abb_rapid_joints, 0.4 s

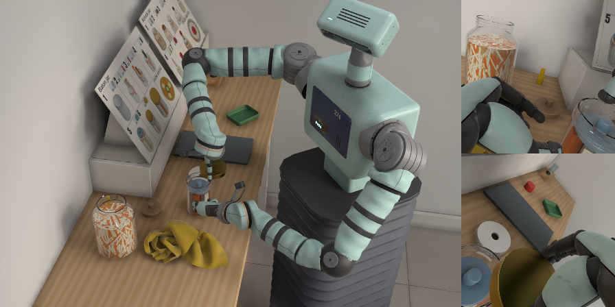R joints 80 49 -90 113 148 -135 -105, 330 -209 181, -2 -2 -100, -57 -82 3, 81, tips 12 -10 103, 18 88 105, 3 86 105. L joints 35 17 -61 91 37 -29 87, 390 -149 113, -22 -84 -50, -97 25 0, 16, tips 13 -20 105, 13 -60 106, 6 -37 63. Torso joints 375. Base. Camera 934 1136 1383, -35 -71 -61, -90 43 2
T_ROB_R: MoveAbsJ [80.2,49.3,-90.1,112.6,148.5,-135.0,-104.5], vmax, fine, tool0;
T_ROB_R: g_MoveTo 80.6;
T_ROB_R: Set_thumb [12.5,-10.1,103.4];
T_ROB_R: Set_index [17.9,88.3,104.5];
T_ROB_R: Set_middle [3.4,86.4,105.5];
T_ROB_L: MoveAbsJ [34.9,17.2,-60.7,91.3,36.9,-29.0,86.6], vmax, fine, tool0;
T_ROB_L: g_MoveTo 15.9;
T_ROB_L: Set_thumb [12.9,-19.8,104.8];
T_ROB_L: Set_index [13.0,-59.9,105.8];
T_ROB_L: Set_middle [5.6,-36.6,63.1];
Set_torso [375.4];
Set_base [0.0,0.0,0.0];

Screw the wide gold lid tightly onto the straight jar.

T_ROB_R: g_MoveTo 70.1;
T_ROB_R: Set_thumb [12.5,-6.4,104.9];
T_ROB_R: Set_index [17.8,87.9,105.3];
T_ROB_R: Set_middle [3.4,85.9,105.5];
T_ROB_L: MoveAbsJ [34.9,17.2,-60.8,91.3,37.0,-29.0,86.6], vmax, fine, tool0;
T_ROB_L: g_MoveTo 80.6;
T_ROB_L: Set_thumb [11.7,29.7,91.1];
T_ROB_L: Set_index [17.8,-110.4,89.9];
T_ROB_L: Set_middle [3.3,-107.2,92.7];
Set_base [0.1,0.1,0.0];
